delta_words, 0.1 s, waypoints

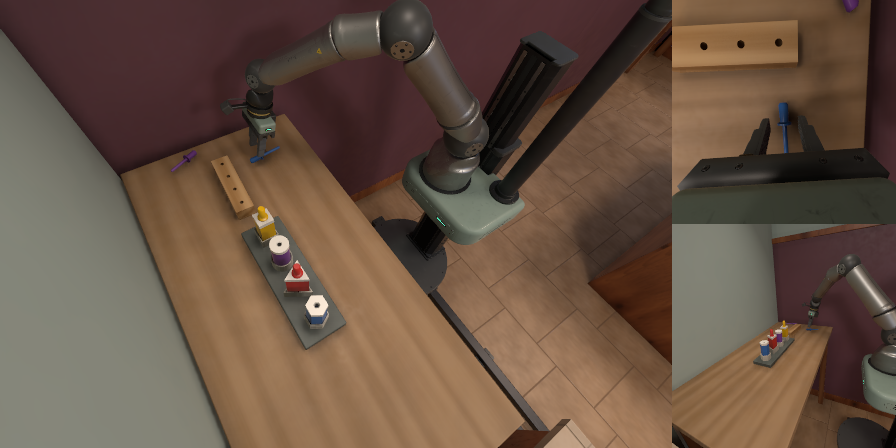R -188 733 691, -17 98 -12, -54 0 84, 39. Base. Camera 788, 5 86 51, 100 -6 0

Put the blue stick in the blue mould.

R left 5 near 4 tipaway 4 tipright 6 B500500500
